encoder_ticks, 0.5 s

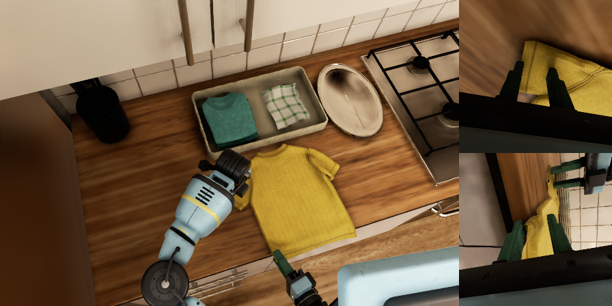R joints 62 -11 -79 113 -31 -85 -38, 396 199 926, 86 44 -27, 23 13 96, 34. L joints 133 46 -103 83 -80 88 -95, 583 320 933, -1 0 -100, 77 -64 -1, 34. Torso joints 366. Base. Camera 248 345 1944, 42 -2 -91, -3 -100 1
2755,1922,1151,3331,1695,1081,1615,34,3565,2576,873,2990,1135,3050,970,34,366,0,0,2048

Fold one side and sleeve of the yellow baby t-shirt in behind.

2751,1923,1146,3327,1686,1081,1622,26,3565,2576,874,2991,1135,3051,970,34,366,0,0,2048
